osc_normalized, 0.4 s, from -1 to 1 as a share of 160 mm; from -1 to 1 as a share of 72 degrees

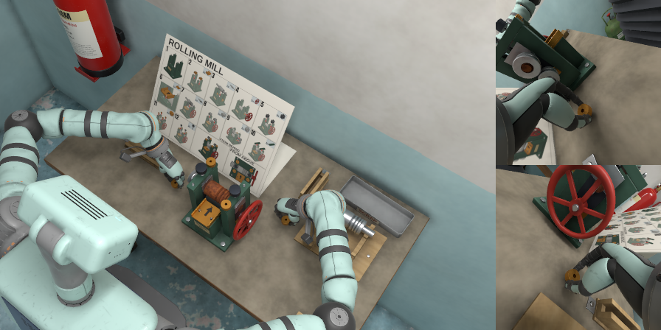R 548 -161 26, 0 0 -100, 0 100 0, 11, tips 13 22 104, 13 54 105, 6 38 53. L 458 151 29, 0 0 -100, 0 100 0, 10, tips 13 -24 104, 13 -55 105, 6 -37 53. Base. Camera 16 -444 1335, 40 31 -86, 60 -80 -1

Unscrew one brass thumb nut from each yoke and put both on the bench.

[-0.001, 0.000, -0.051, 0.000, 0.000, 0.000, 1.00, -0.006, -0.055, 0.013, -0.009, 0.055, 0.019, 0.000, 0.000, 0.000, -0.004, 0.001, -0.062, 0.000, 0.000, 0.000, 1.00, 0.000, 0.000, 0.000, 0.000, 0.000, 0.000, 0.000, 0.000, 0.000, 0.000, 0.000, 0.000]
